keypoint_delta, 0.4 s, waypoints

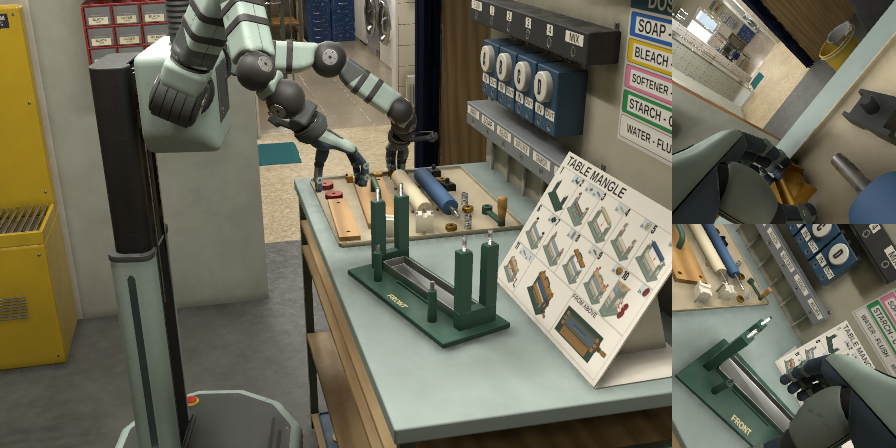R -11 498 1439, 3 100 -4, 92 -1 38, 69, tips 13 -2 105, 17 80 105, 3 80 106, -11 81 102. L 158 723 2171, 0 100 1, 17 1 -99, 37, tips 13 -15 104, 18 -64 105, 3 -64 106, -10 -64 102. Base. Camera 1605, -1 38 93, 100 3 0

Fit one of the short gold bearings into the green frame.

R500500500496500498505500502t500500500m500500500r500500500 L499502504499500504501500495t500500500i500500500m500501499r500500500 B500500500
